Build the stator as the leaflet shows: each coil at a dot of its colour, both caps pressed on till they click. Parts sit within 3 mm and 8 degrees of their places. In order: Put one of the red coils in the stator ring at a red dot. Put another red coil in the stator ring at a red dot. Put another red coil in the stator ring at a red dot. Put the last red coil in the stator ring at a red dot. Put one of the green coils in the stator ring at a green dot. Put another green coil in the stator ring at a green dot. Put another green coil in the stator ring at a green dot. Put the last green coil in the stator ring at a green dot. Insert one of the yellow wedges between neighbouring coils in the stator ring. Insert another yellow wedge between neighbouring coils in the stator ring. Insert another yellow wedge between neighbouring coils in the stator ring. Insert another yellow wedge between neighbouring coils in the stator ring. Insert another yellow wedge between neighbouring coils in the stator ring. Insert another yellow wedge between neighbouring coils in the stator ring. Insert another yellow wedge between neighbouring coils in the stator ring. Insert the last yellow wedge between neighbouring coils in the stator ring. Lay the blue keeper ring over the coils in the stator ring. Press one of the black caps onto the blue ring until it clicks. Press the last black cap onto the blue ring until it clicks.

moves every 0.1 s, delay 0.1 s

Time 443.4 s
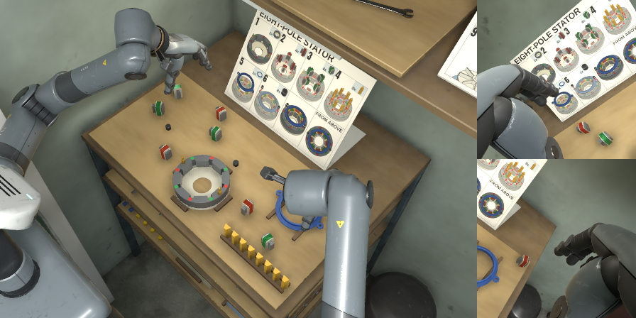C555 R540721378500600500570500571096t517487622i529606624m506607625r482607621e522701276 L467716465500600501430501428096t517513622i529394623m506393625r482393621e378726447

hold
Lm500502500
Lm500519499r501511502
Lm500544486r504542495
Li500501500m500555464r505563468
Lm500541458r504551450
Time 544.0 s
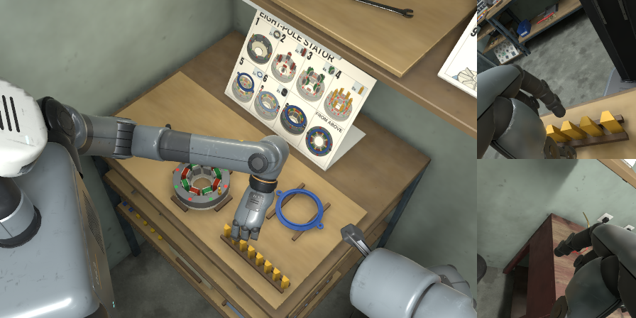C555 R561679313500600500595500530071t517487622i529605624m506544575r487540567e498659231 L501778395500600500539500592019t517478623i526429625m506457575r487460567e426730429

L483513499500501500500t500496500i500504500
L493514500t500497500i500504500
L500512500500500500500t500497500i500504500
L501508500t500497500i500504500
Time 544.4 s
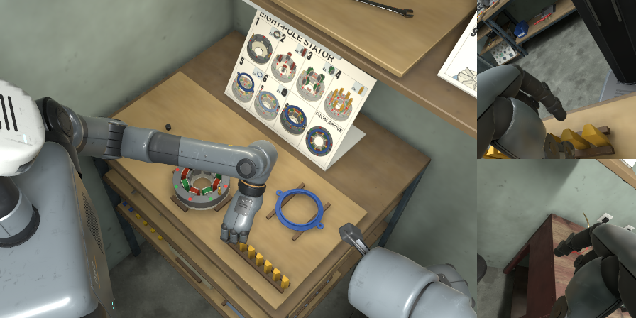C555 R561678313501600500595499530071t517487622i529605624m506544575r487540567e498659231 L495783395500600500540500592012t517474623i525433625m506457575r487460567e422731429

Lt500497500i500504500
Lt500496500i500504500
Lt500496500i500504500
Lt500496500i500505500
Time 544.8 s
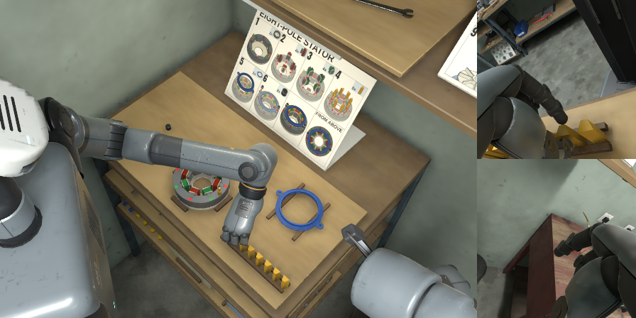C555 R561679313500600500595500530071t517487622i529605624m506544575r487540567e498659231 L495785395500600500540500592005t517469623i525439625m506457575r487460567e422731428

Lt500496500i500505500
Lt500496500i500505500
Lt500498499i500503499
L500500500t501493498i500507497m500500498r500500498
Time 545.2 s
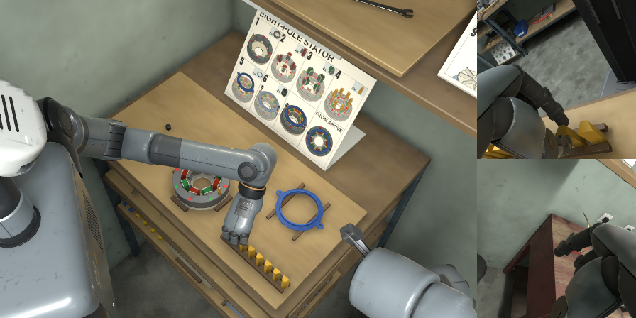C555 R561679313501600500595500530071t517487622i529605624m506544575r487540567e498659231 L495785395500600500539500592001t517467624i524442626m506457575r487460567e422731428

L500498500t501488496i499511495m500500497r500500497
L500494500t501487496i499511495m500500497
L500483500t502487496i499512496m500500497r500500497
L500471501m500500497r500500497e501491512
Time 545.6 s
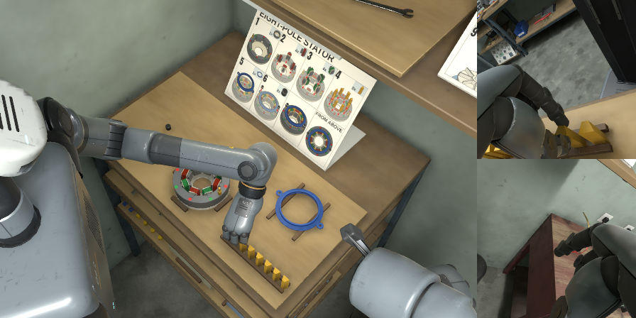C555 R561679313501600500595499530071t517487622i529605624m506544575r487540567e498659231 L495784395500600500539500592000t516466623i524444624m506457572r487460564e422731428

L499458504500502500500t504488496m500500497r500500497e505478526
L497454511500506500500i499512495m500500497r500500497e507470533
L492468530500516500500e508460537
L487488550499526501500m500500497r500499497e508450539
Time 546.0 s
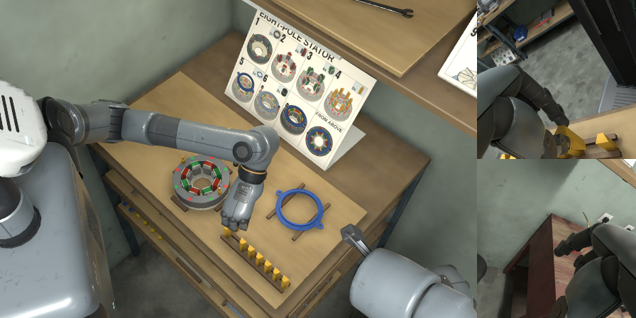C555 R561679313501600500595499530071t517487622i529605624m506544575r487540567e498659231 L495766399501600501546499589000t516466623i524444625m506456568r487460560e424718442

L485498561499530501500e508446535
L485502562500530501500m500500497e506451526
L486506556500528500500m500499498r500499499e505462517
L487509547500524500500e503475510
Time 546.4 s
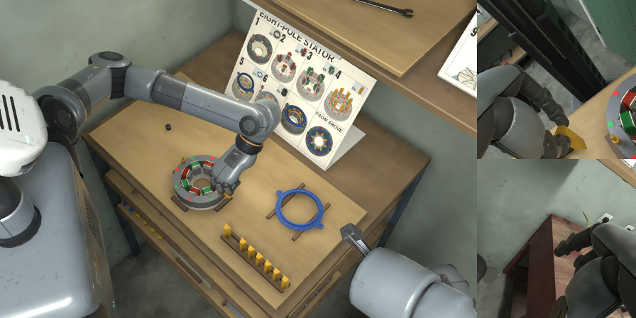C555 R561679313501600500595499530071t517487622i529605624m506544575r487540567e498659231 L488765424500600500579500561000t516466623i524444625m506456565r487459557e426698454

L490513536500519500500e500489504
L493515525500514500500
L496511514
L499504505501502500500
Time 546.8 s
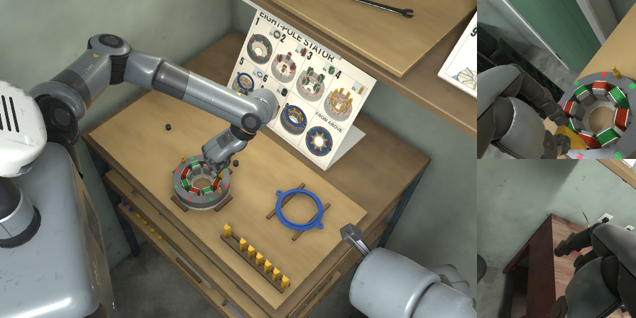C555 R561679313501600500595499530071t517487622i529605624m506544575r487540567e498659231 L484771438500600499592500539000t516466623i524444625m506455564r487458557e426695455

hold
hold
hold
hold
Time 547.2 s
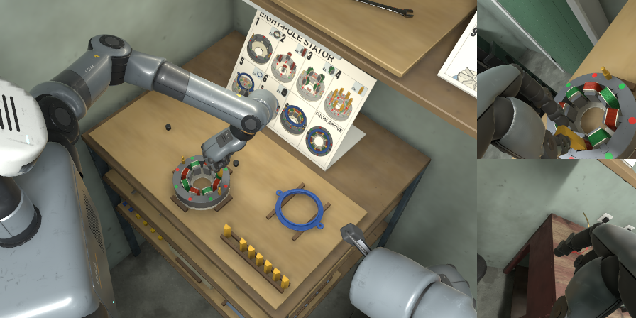C555 R561679313501600500595500530071t517487622i529605624m506544575r487540567e498659231 L484771439500600500592500538000t516466623i524444625m506455564r487458557e426695455

hold
L501500499
hold
L500500500t505488497m500499499r500499499
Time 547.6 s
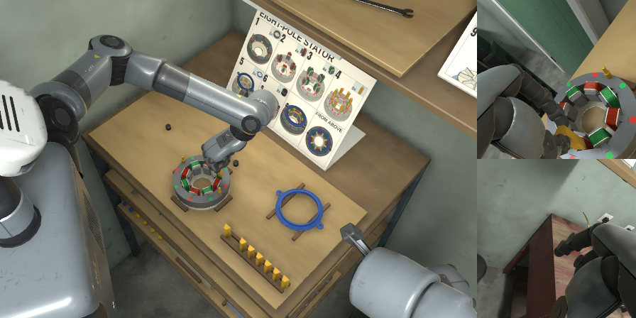C555 R561679313501600500595500530071t517487622i529605624m506544575r487540567e498659231 L485771439500600500592500538000t516466623i524444625m506455564r487458557e427696455

hold
hold
L499503501501496504500e507498499
L498506501501492507500e512498498
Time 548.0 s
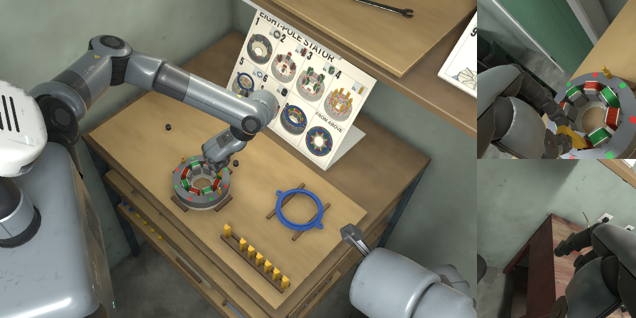C555 R561679313501600500595499530071t517487622i529605624m506544575r487540567e498659231 L484772439498600501591502540001t517466623i524444625m506454563r486457556e428695455

L500507500501494505500e510499498
L500507500
L500506500
L499506500
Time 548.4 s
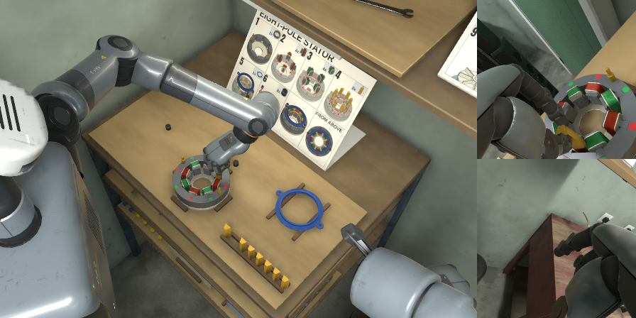C555 R561679313500600500595500530071t517487622i529605624m506544575r487540567e498659231 L484774439493600501589505545000t517466623i524444625m506454563r486457556e431695454

L500510500
L501513501
L502512501
L501512500
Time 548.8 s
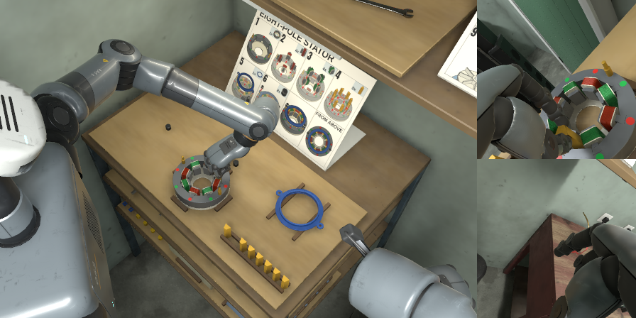C555 R561679313501600500595500530071t517487622i529605624m506544575r487540567e498659231 L485779439493600501589506545001t517466623i524444625m506454563r486457556e432698453

L500511499
L499510500
L499507500
L500505500
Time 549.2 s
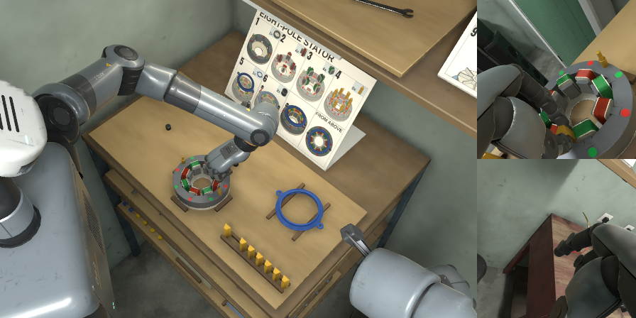C555 R561679313501600500595499530071t517487622i529605624m506544575r487540567e498659231 L484783439493600501589506545001t517466623i524444625m506454563r486457556e433700451

hold
hold
hold
L500500500t502490497i499509496
L500501500t501497499i500503499
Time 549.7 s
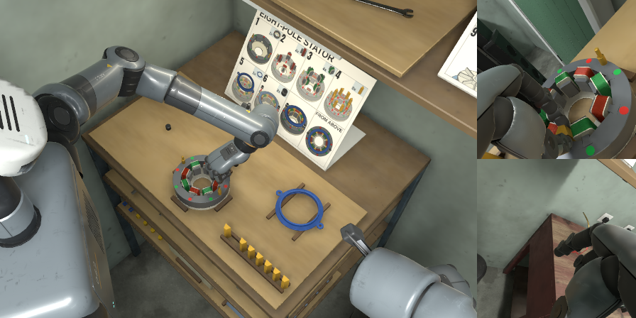C555 R561679313501600500595499530071t517487622i529605624m506544575r487540567e498659231 L485784439493600501589505545001t517466623i524443625m506454563r486457556e433700451

Lt500501500i500499500
L500498500t500502500i500499500
L500485499500501500500t500502500i500498500
L501474495499503500500t500502500i500498500
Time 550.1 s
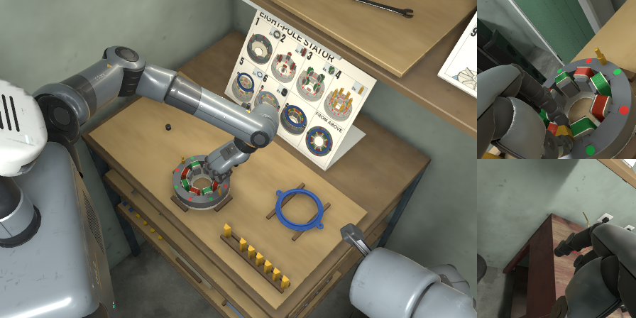C555 R561679313500600500595500530071t517487622i529605624m506544575r487540567e498659231 L485782439493600501589505545004t517468624i525441625m506454563r486457556e432699452

L503478476499514499500t500505500i500494500m500501502r500501502
L505489455498526498500t500510500i501489500m500501506r500501505e517494497
L506498442498532498500t500512500i501486500m500502507r500501505e528496492
L507502440499533498500m500501507r500501505e535498487
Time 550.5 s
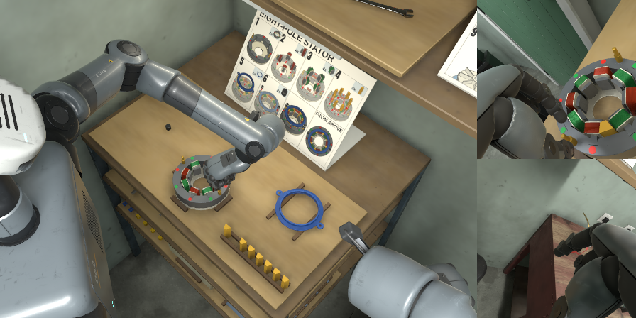C555 R561679313501600500595499530071t517487622i529605624m506544575r487540567e498659231 L486775426496600501598504520014t517475624i525433625m506456567r487458559e435697452

L507505441499533498500m500500505r500501505e538498483
L506504447498531498500m500500504r500501505e539496480
L505504455499526498500e534495480
L503503466499520498500e525499482
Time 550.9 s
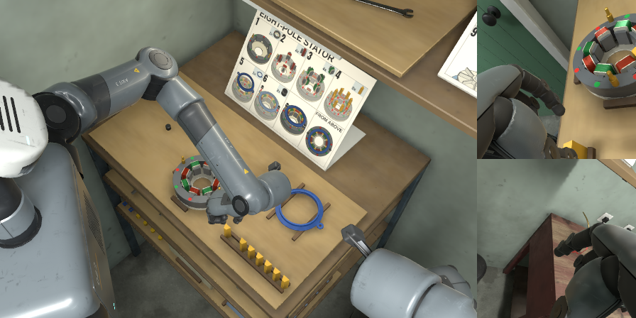C555 R561679313500600500595500530071t517487622i529605624m506544575r487540567e498659231 L490778399499600501595501468024t517482624i526425625m506457574r487459566e455695443

L501501481499511499500
L500500494
hold
hold
